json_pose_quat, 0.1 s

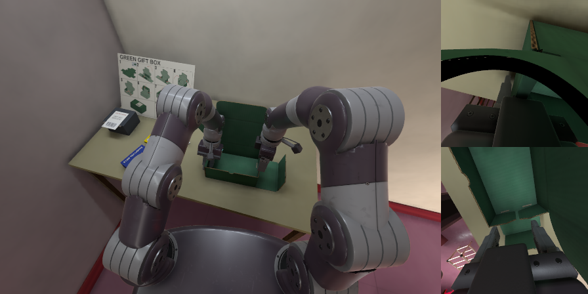R 414 -120 117, 1 0 -100, 98 -20 1, 69. L 418 103 24, -29 12 -95, -13 -99 -9, 17. Base. Head 6 53. Camera 12 7 711, 60 6 -80, 10 -100 0
{"right": {"position": [0.414, -0.120, 0.117], "rotation": [0.001, 0.775, 0.631, 0.004], "gripper": 0.069}, "left": {"position": [0.418, 0.103, 0.024], "rotation": [0.052, -0.986, 0.057, 0.150], "gripper": 0.017}, "base": [0.000, 0.000, 0.000], "head": [0.098, 0.921]}

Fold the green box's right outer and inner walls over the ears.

{"right": {"position": [0.416, -0.131, 0.116], "rotation": [0.000, 0.827, 0.562, 0.004]}, "left": {"position": [0.415, 0.104, 0.015], "rotation": [0.060, -0.980, 0.056, 0.183], "gripper": 0.015}}
